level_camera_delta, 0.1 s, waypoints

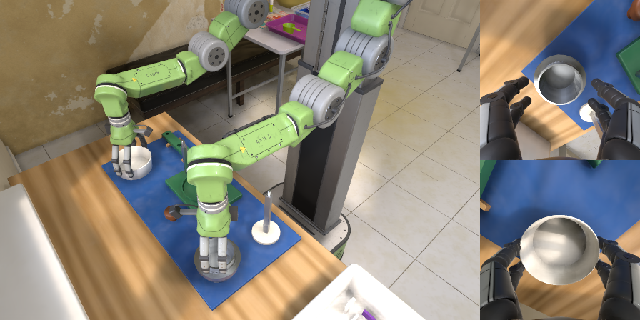R -346 720 787, 0 100 0, -14 0 -99, 108, tips 19 -63 148, 18 61 147, -18 60 147, -18 -62 147. L -55 663 432, 0 100 0, 3 0 100, 98, tips 18 57 147, 18 -57 147, -18 -57 147, -18 57 147. Base. Camera 770, 0 68 74, 100 0 0

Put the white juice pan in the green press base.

R500490500499500500485t500508502i500485502m500486502r500517502 L500500500500500500499t500500500i500500499m500500499r500500499 B500500500
